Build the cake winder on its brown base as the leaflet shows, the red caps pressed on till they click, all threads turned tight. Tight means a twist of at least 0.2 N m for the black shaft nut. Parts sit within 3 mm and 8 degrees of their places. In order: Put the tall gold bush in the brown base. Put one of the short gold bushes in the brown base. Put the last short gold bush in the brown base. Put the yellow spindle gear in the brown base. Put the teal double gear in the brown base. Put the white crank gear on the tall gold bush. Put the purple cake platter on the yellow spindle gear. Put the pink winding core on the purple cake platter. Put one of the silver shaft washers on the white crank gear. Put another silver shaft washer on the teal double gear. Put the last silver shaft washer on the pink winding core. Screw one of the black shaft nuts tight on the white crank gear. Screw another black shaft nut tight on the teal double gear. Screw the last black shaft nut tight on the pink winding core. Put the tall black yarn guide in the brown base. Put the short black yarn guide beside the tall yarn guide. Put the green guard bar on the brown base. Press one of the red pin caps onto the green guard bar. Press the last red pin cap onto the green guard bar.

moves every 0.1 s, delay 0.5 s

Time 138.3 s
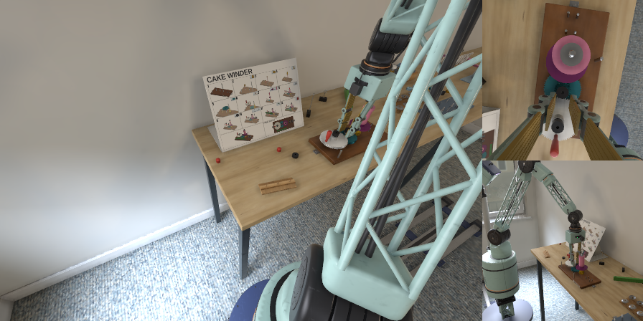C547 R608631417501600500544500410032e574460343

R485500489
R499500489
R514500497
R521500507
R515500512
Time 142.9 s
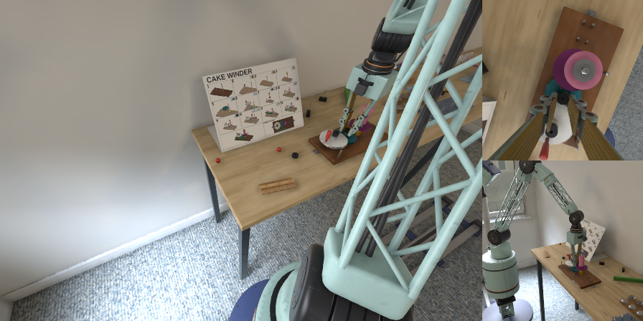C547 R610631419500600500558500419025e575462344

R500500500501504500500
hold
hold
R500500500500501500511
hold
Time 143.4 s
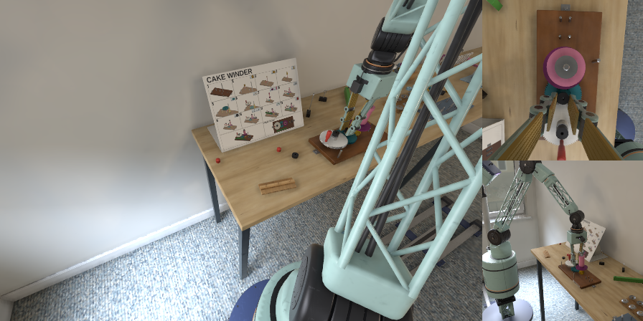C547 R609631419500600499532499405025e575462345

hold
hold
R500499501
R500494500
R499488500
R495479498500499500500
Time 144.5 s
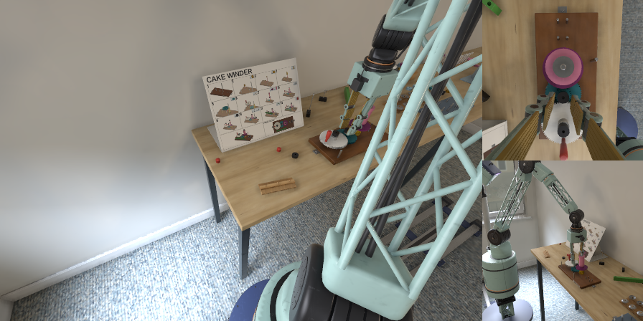C547 R609628419500600500530500405037e574461343

R448495478499489501500
R448502478499489502500
R449510478499490502500
R452517480499491502500
R455527481499491502500
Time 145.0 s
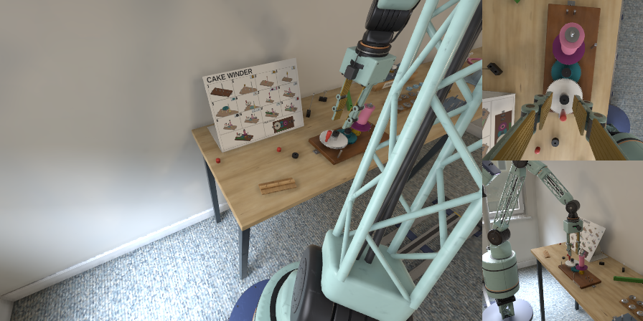C547 R594615413501600501540500408047e563452330

R462534484499492502500
R472535488499494502500
R483530492499497503500
R493518496
R498507499
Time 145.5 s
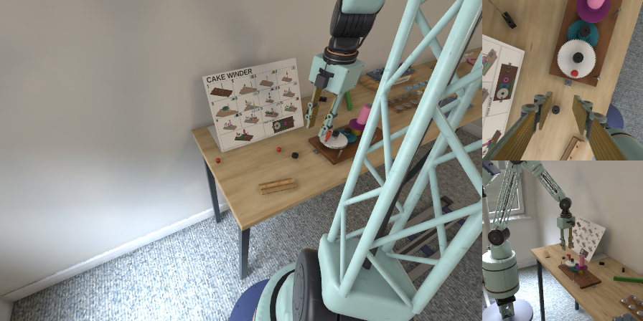C547 R567617402502600501556500417047e550447322

R500500499500499501500
R500500500
hold
R500502500
R500511500
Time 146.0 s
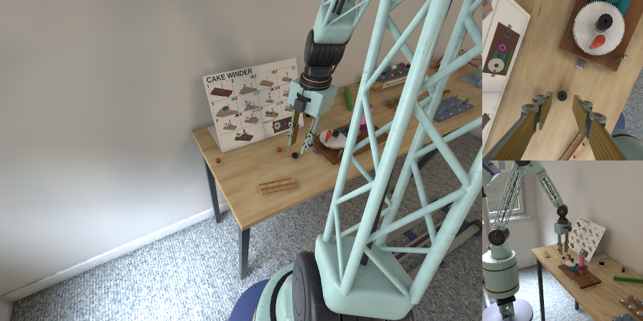C547 R554632397501600500563500423047e546450330

R500520500
R500524500
R500521500
R500515500
R500509500
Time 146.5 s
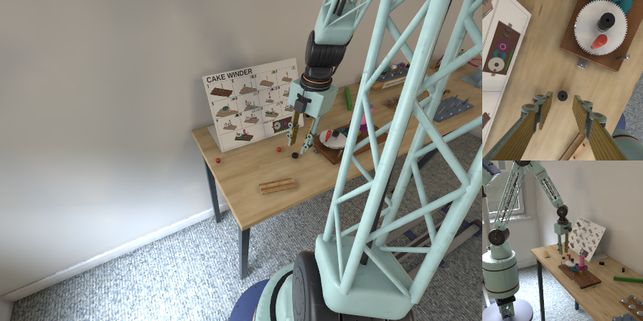C547 R554633397500600500564500423047e547451332

R500504500
hold
hold
R500500500500500500468
hold
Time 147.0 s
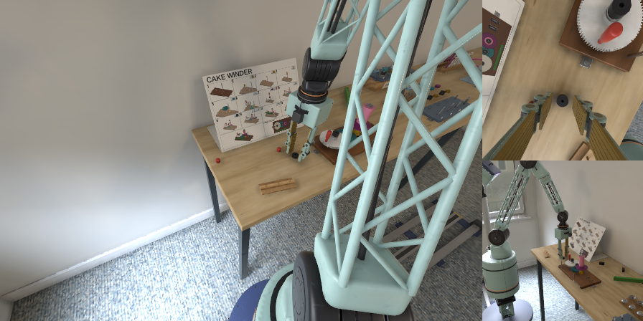C547 R554643397500600500564500423047e548455340

hold
hold
hold
hold
hold
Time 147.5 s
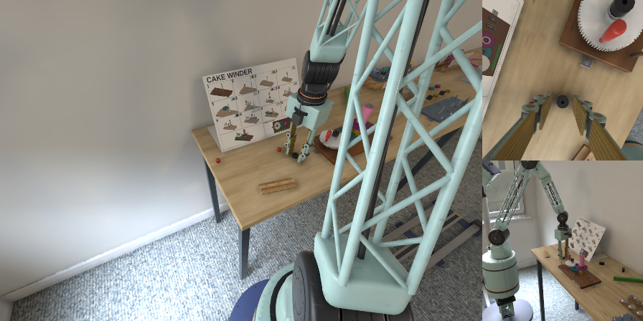C547 R554644397500600500564500423041e548456341

hold
R500494500
R500486500
R504475501
R510467505500499500500
R519462508499498500500
R527461512499497500500
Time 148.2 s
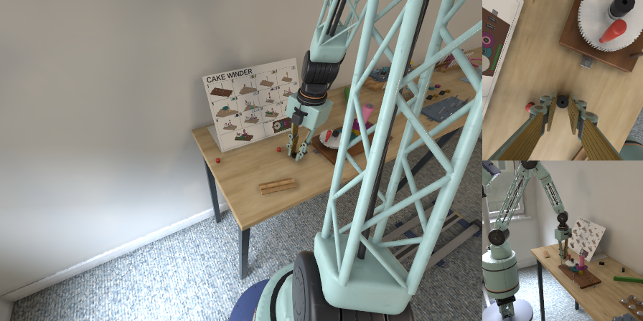C547 R554644397500600500564500423025e548456341

R534462515499497500500
R537464516500497499500
R539467517500496499500
R540468517500496498500
R542471518500496498500
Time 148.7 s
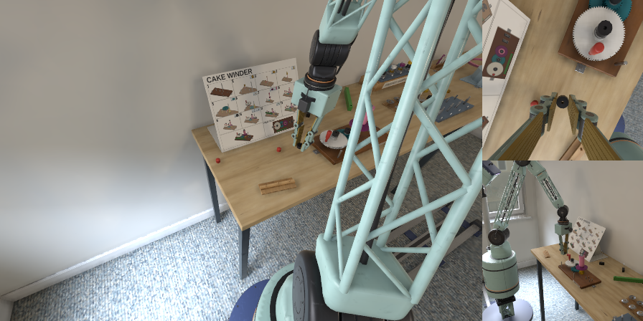C547 R560628399500600500566500425025e550449327

R543473518500496498500
R545476519500495498500
R545479520500495499500
R547483521500495499500
R549487521500495498500
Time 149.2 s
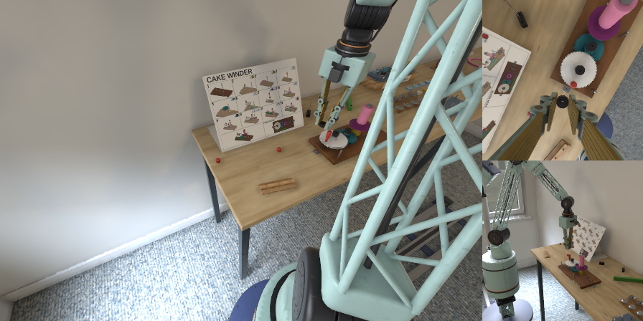C547 R578611407499600500570501429025e555448322

R549493521500495498500
R548499521501495498500
R541505518501496498500
R531507513501497498500
R516506507
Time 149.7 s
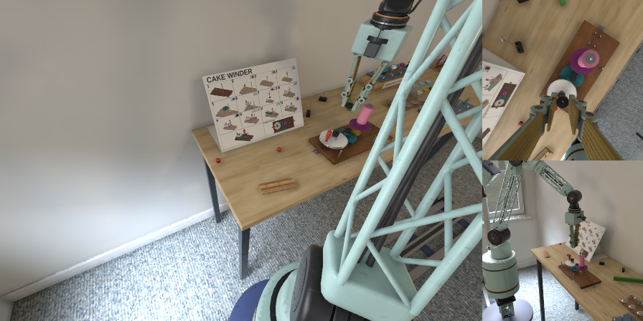C547 R602598417498600500576501435025e564450325

R506503502
hold
R500500500
R500501501
R500505501
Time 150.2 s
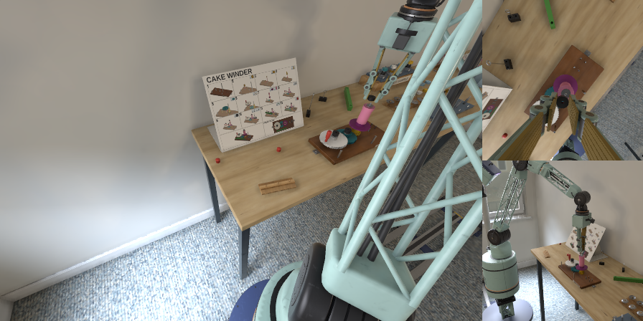C547 R624597426498600499581501442025e576457335

R500509500
R500510500
R500509500
R500506500
hold
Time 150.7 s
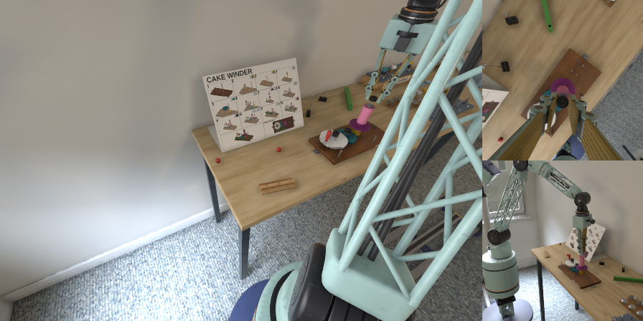C547 R626598427500600500581500442025e577457336

hold
R500502500500514500500
R500502500500528500500
R500502500500533500500
R500502501500531500510
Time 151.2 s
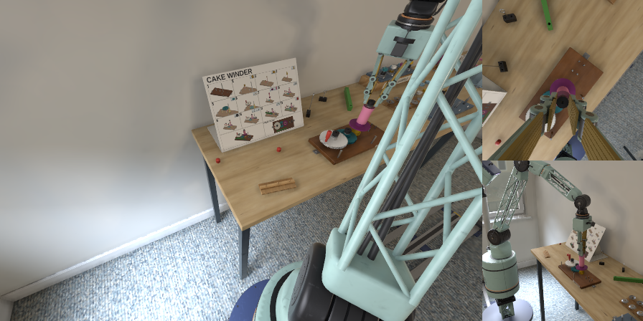C547 R626602427500600500581500442025e577458337

R500502501500519500505
R500502501500507500500
hold
R500500499
R501498497
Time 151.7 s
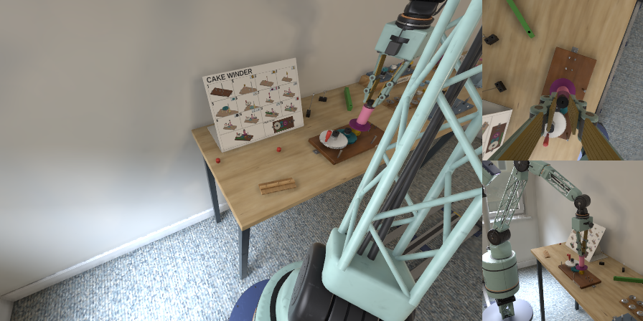C547 R626602427500600500549500413025e577458337

R503498496
R509498500
R515499505
R510499509
R499500508
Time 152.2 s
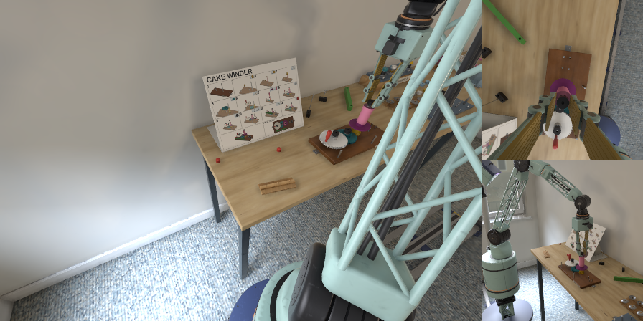C547 R626602427500600500544500410030e577458337

R481500499
R471500489
R479500486
R498500489
R518500499
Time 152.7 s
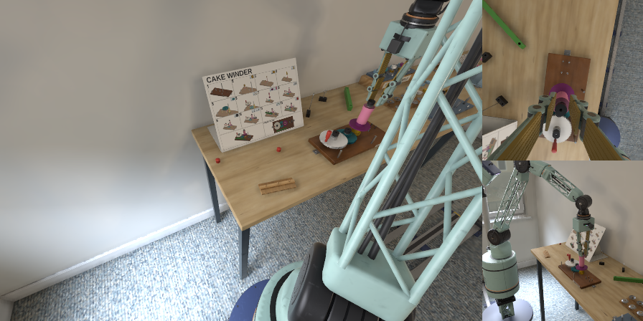C547 R629602429499600500544500410030e579460338

R529500510
R521500515
R502500512
R481500501
R471500490
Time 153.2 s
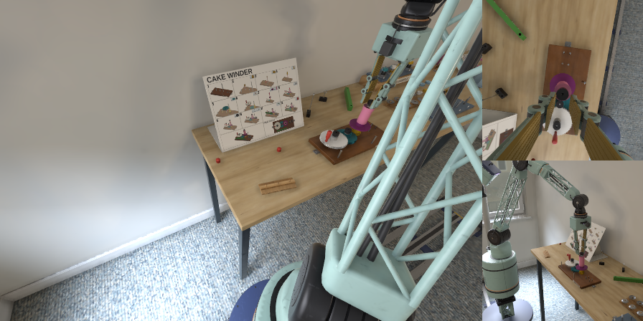C547 R623602424501600501544500410031e575456334

R479500486
R498500488
R518500499
R529500511
R521500515
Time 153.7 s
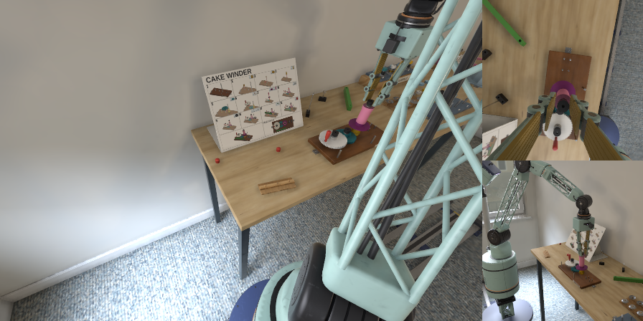C547 R623602427500600499544499410032e576458337

R502500512
R481500501
R471500490
R478500486
R497501488
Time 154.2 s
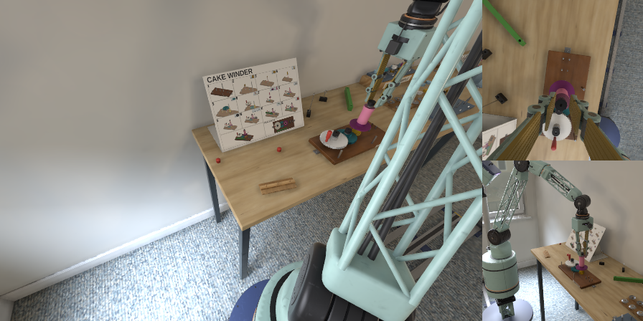C547 R629602428499600500544500410030e579460338

R518500499
R529500511
R522501515
R502500512
R482500501
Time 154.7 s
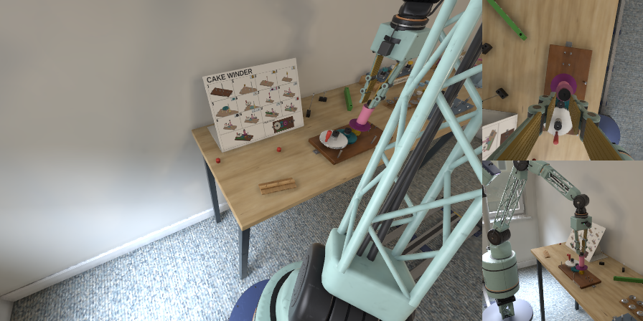C547 R622602424501600500544500410031e575456334

R471500490
R478500486
R497500488
R518500499
R529500511
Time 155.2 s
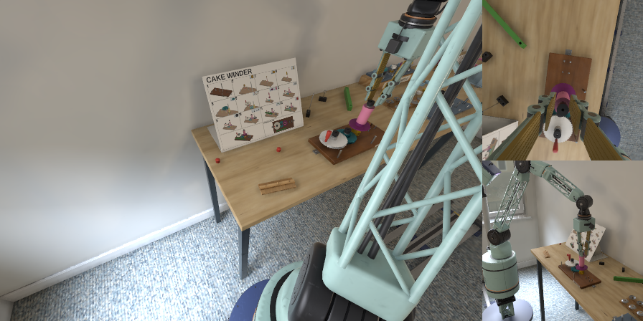C547 R628602429499600499544500410032e579460339

R522501515
R502500512
R482500501
R471500489
R478500486
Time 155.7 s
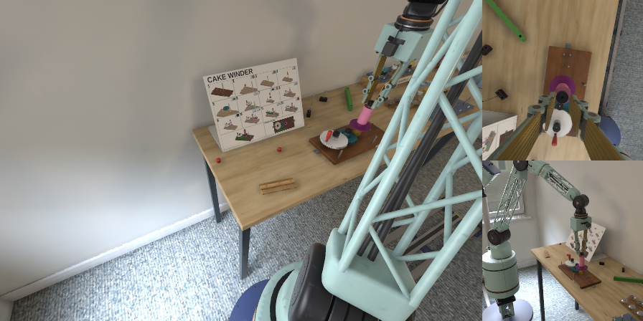C547 R628602427500600501544501410031e578458336

R497500488
R518500499
R529500511
R522501515
R502501512
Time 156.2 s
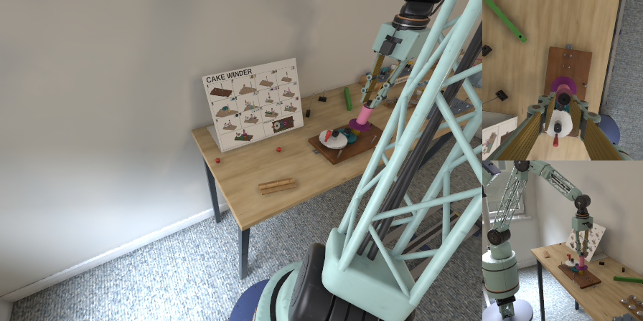C547 R622602426501600500544499410031e576458337

R481500501
R471500489
R478500486
R497500489
R518500499
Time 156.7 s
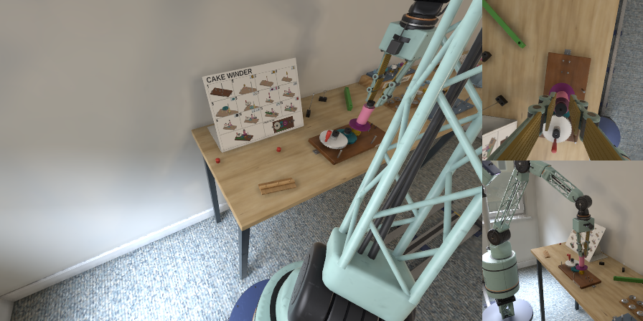C547 R629602429499600500544501410030e580460338

R529500511
R521500515
R505500513
R490500506
R484501497500499499500
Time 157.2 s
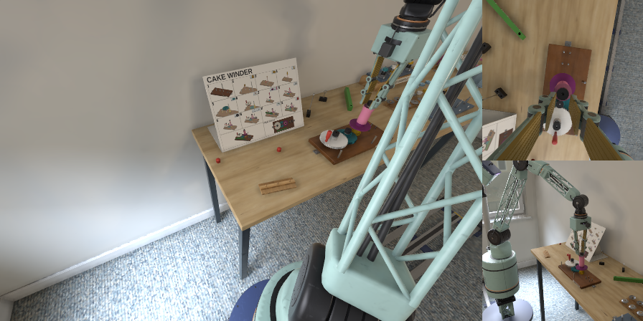C547 R624602425501600501544500410032e577457335

R486501493501492500500
R495500494501484501500
R499500497500474501500
R500501499500470501500
R500501500500480500500
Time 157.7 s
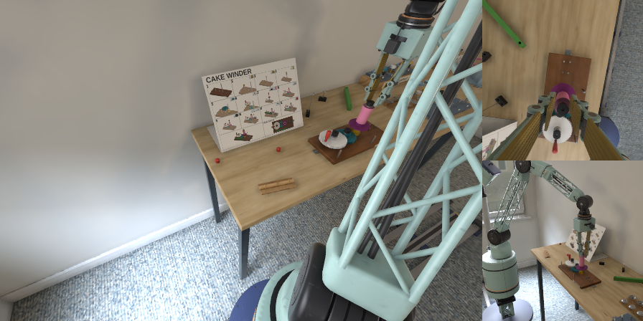C547 R627602429500600499544499410031e579460340

R501500500500493500500
hold
R500500499500500500485
hold
R500500500
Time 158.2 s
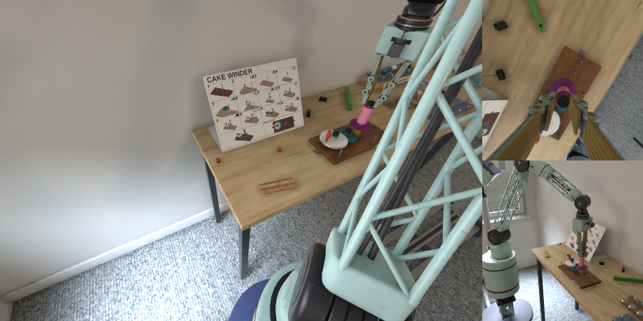C547 R625603427500600500575500434030e577458337

hold
hold
hold
R500500501500503500500
R500500501500516500500
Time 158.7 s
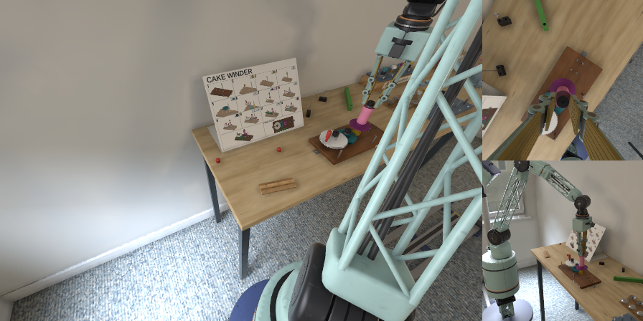C547 R625603427500600500577500436026e577458337

R500500500500530500500
R500500500500536500500
R500500500500535500500
R500500500500524500500
R499500500501512500500
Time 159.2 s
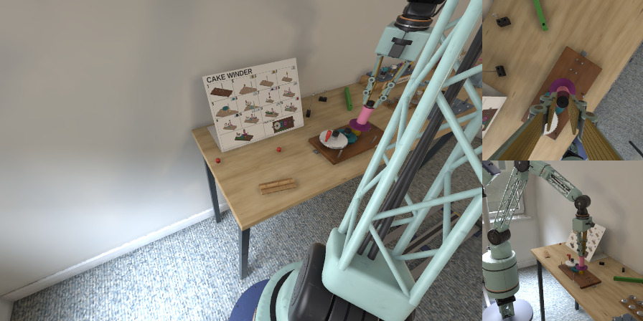C547 R625603427500600500575500434025e577458337

hold
R500500500500503500500
hold
hold
R500500500500501500511
